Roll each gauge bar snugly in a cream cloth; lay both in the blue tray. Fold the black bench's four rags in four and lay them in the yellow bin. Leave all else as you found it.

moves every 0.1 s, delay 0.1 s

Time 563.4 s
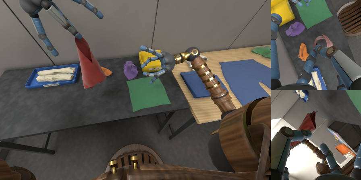C554 R514611368405526484517500401040t500470679i646500657m500530679r354500657e631636299 L442552356541591507546486412000t500508680i615500677m498492683r384500677e347548297 E490554

hold
hold
hold
hold
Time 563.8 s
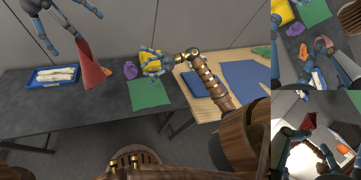C554 R514611368405526484517500401040t500470679i646500657m500530679r354500657e631636299 L442552356541591507546486412000t500508680i615500677m498492683r384500677e347548297 E490554

hold
hold
hold
hold
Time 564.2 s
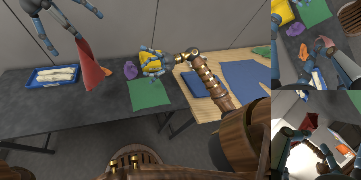C554 R514611368405526484517500401040t500470679i646500657m500530679r354500657e631636299 L442552356541591507546486412000t500508680i615500677m498492683r384500677e347548297 E490554

hold
hold
hold
hold
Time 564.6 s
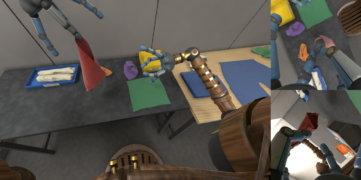C554 R514611368405526484517500401040t500470679i646500657m500530679r354500657e631636299 L442552356541591507546486412000t500508680i615500677m498492683r384500677e347548297 E490554

hold
hold
hold
hold
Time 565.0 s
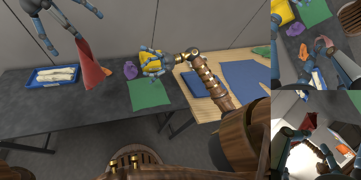C554 R514611368405526484517500401040t500470679i646500657m500530679r354500657e631636299 L442552356541591507546486412000t500508680i615500677m498492683r384500677e347548297 E490554

hold
hold
R495499496500500501500t500501500m500499500 L500499498501502500500e499497498
R489498493t500503499i498500502m500495498r502500502 L500499498502504500500e498493495
R483497491500501502500t500502500i500500501m500498500r500500501 L500500498503506500500e498491494
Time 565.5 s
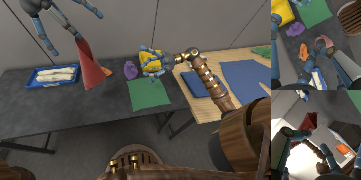C554 R513611368405525484517500401040t500471679i646500657m500530679r354500657e630636298 L442552356541591507545486412000t500508680i615500677m498492683r384500677e347547297 E490554

R479497489500501503500t500501500m500498500 L499500499504508501500
R476497487499501503500t500504498i497500503m500494497r504500503 L500499499504509501500
R474497486499501503500t500499500i499500500m501500500r501500500e491508502 L500499500504509501500m502527485
R474497487500501503500t500503499i499500500m500496498r499500499e491507502 L500500499504510501500
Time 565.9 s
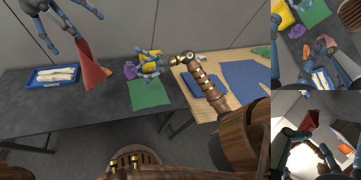C554 R504610364404522485516500401033t500473678i645500659m500526678r356500660e627640299 L442552356542591507535492407000t500508681i615500677m498492683r384500677e346545296 E490554

R475497487500501503500t500505498i497500502m500492497r499500500e489509501 L501500498504510501500
R474497486500501503500t500508496i495500504m500488494r504500503e488510501 L501499498504510501500e502502503
R474496486500501503500t500498502i507500494m500504503r495500495e487510501 L500499498504510501500e499495498
R474496486500501504500t500496502m500505503r494500495e487510501 L500499499505509501500e498491494
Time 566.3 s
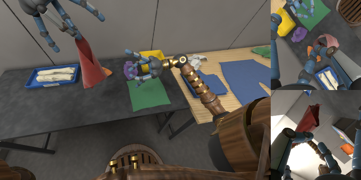C554 R492608358403518486515500401019t500479675i636500666m500518674r361500663e623643299 L443552356541591507520498402000t500508680i615500677m498492683r384500677e347547297 E490554

R474497486499502504500t500500501i507500495m500500501r499500499e488509501 L500499498505509501500
R475497486499501503500t500498501i505500496m500504502r497500498 L500499498504510500500e501503502
R475497487500501503500i503500497 L501499499504510500500
R478497488500501503500 L501500500504508501500
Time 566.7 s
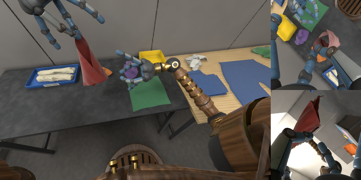C554 R480607353402513487513500401024t500477677i643500660m500521677r357500660e618647300 L442552356542591507505505400000t500508680i615500677m498492683r384500677e346545296 E490554

R483497490500501502500t500499501 L501500499503506501500
R488498492500501502500 L500499498502505500500
R492499494 L500499498502504500500
R496499497
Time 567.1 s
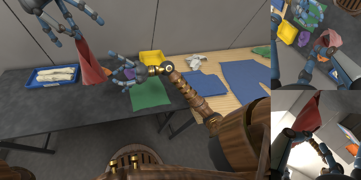C554 R472606349401509488512500401032t500474679i646500658m500526679r354500658e613650300 L443552356542591506494510401000t500508680i615500677m498492683r384500677e347547297 E490554

hold
hold
hold
hold
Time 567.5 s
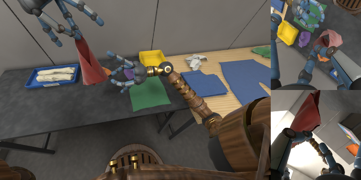C554 R471606348401509488512500401032t500474679i646500658m500526679r354500658e612650300 L442552356542591507493511401000t500508680i615500677m498492683r384500677e347547297 E490554

L501499499
L502498498
hold
L501499499
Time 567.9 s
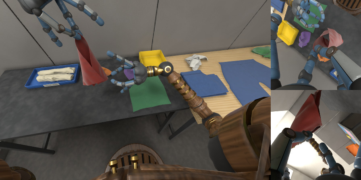C554 R471606348401509488512500401032t500474679i646500658m500526679r354500658e612650300 L443552356542591507493511401000t500508680i615500677m498492683r384500677e347547297 E490554

hold
hold
hold
hold
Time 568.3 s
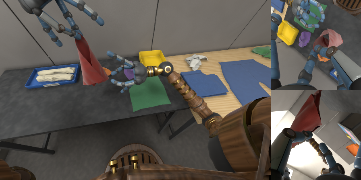C554 R471606348401509488512500401032t500474679i646500658m500526679r354500658e612650300 L443552356542591507493511401000t500508680i615500677m498492683r384500677e347547297 E490554

hold
hold
hold
hold
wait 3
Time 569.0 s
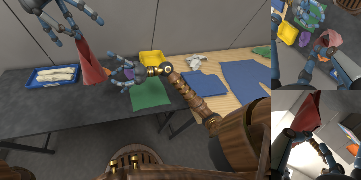C554 R471606348401509488512500401032t500474679i646500658m500526679r354500658e612650300 L443552356542591507493511401000t500508680i615500677m498492683r384500677e347547297 E490554

hold
hold
hold
hold
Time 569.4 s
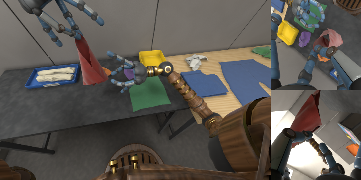C554 R471606348401509488512500401032t500474679i646500658m500526679r354500658e612650300 L443552356542591507493511401000t500508680i615500677m498492683r384500677e347547297 E490554

hold
R498500498t500501500m500499500
R495500498t500505500m500495500
R492500497t500505500e497498505
R490501497t500502499m500498499e496498506
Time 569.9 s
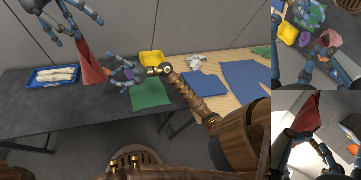C554 R470606348401509488512500401029t500476679i646500658m500524679r354500658e611651301 L443552356542591507493511401000t500508680i615500677m498492683r384500677e347547297 E490554

R488502497t500505498i498500502m500493497r502500502e494500506
R487501496t500502499i500499500m500498499r500499500e493501506
R487501495t500505498i497500503m500494497r502500502e493501507
R487501496t500506497i492500506m500491495r506500505e493501507
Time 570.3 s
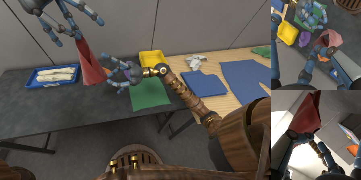C554 R464607347401509488512500401017t500481678i645500658m500518677r355500658e609650303 L443552356542591507493511401000t500508680i615500677m498492683r384500677e347547297 E490554

R487500496t500507497m500489495r509500507e493500507
R487500496t500504498i492500506m500493497r509500507e493500507
R489500496i492500506m500498499r508500506e493500506
R492500497t500492504i509500493m500512506r491500492e495500504
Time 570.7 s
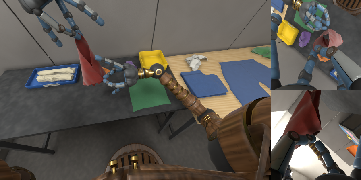C554 R458607346401509488512500401001t500488674i637500665m500509672r363500665e606650306 L443552356542591507493511401000t500508680i615500677m498492683r384500677e347547297 E490554

R494499498m500512507r489500491e496500503
R496499498r489500491e497500503
Re499500502
hold
